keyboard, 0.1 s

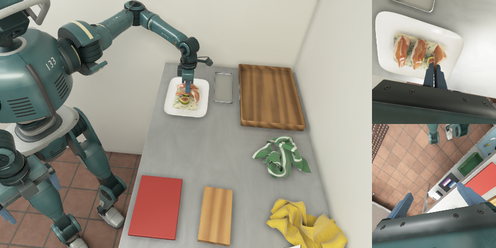R -357 659 350, 0 100 0, 65 0 76, 110. L 29 804 967, 0 100 -1, -6 -1 -100, 4. Base. Camera 902, 2 73 69, 100 -3 0

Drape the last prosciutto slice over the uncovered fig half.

L> a9 f9 w1 q1 z3
